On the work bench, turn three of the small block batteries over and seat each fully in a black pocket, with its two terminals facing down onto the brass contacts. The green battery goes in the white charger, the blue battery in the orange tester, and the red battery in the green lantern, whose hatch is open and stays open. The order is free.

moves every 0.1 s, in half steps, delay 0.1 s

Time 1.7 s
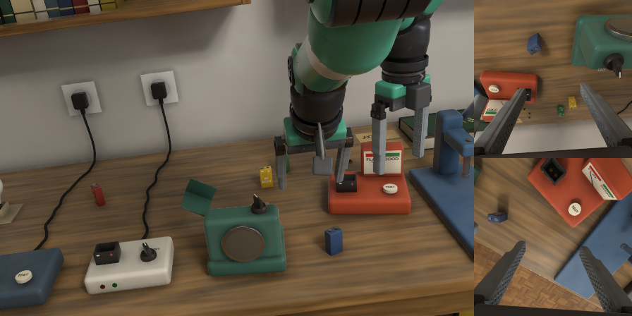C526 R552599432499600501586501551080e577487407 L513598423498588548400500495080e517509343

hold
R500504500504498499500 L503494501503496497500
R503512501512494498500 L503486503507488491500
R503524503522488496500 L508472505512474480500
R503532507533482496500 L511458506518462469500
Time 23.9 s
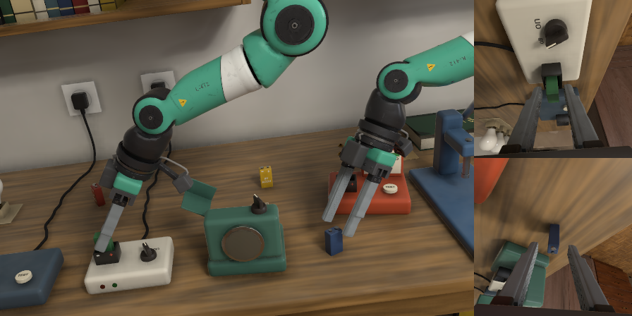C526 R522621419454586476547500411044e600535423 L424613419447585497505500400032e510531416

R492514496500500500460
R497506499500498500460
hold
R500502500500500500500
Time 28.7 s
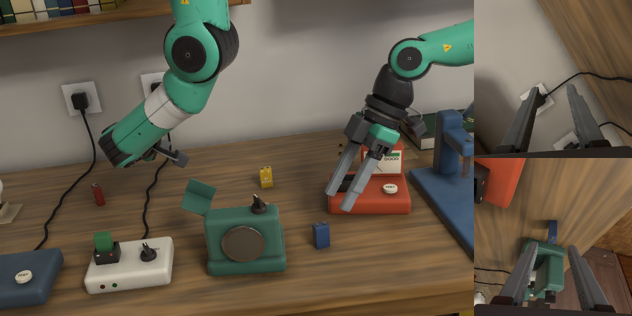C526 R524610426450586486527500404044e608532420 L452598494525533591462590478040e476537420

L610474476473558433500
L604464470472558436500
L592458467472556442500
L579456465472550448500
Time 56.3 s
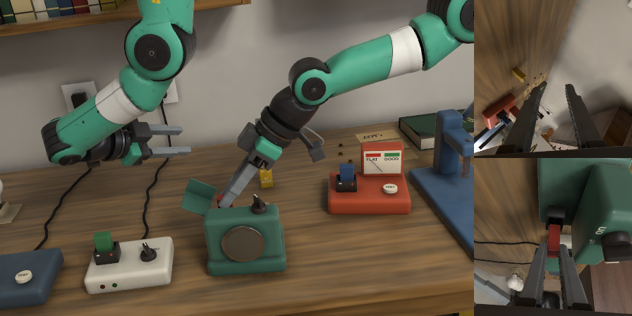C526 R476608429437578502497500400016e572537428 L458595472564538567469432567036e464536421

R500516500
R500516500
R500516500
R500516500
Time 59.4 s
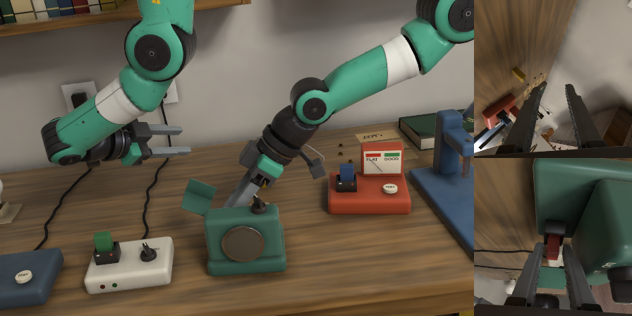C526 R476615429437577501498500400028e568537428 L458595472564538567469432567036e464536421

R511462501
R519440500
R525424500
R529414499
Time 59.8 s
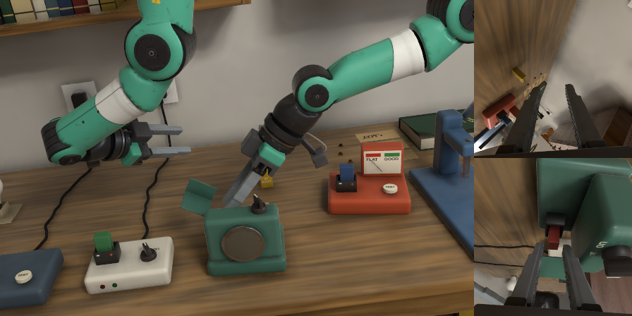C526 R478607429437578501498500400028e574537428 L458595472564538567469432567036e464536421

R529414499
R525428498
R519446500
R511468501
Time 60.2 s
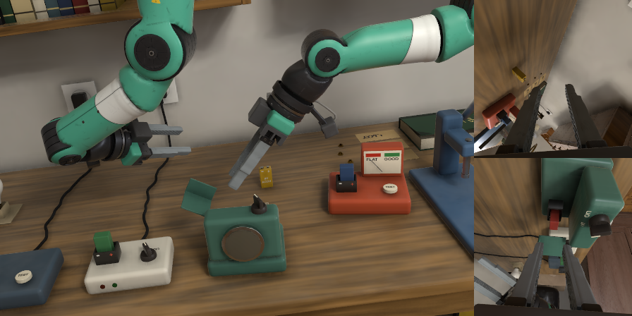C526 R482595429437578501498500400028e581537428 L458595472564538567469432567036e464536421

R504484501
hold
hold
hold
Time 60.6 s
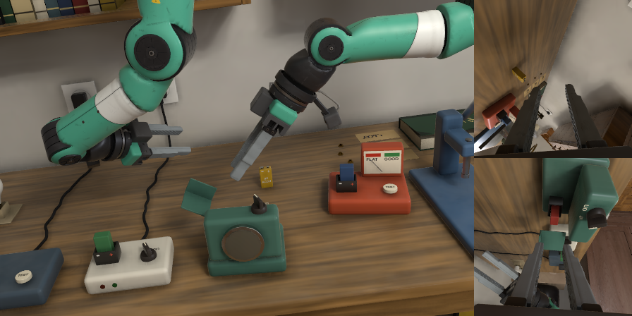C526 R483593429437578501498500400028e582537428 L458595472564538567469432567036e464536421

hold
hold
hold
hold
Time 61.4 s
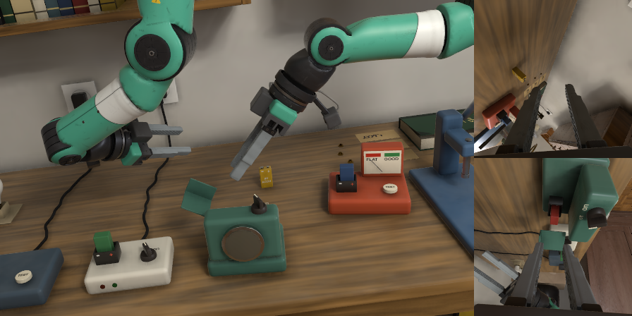C526 R483593429437578501498500400028e582537428 L458595472564538567469432567036e464536421

done
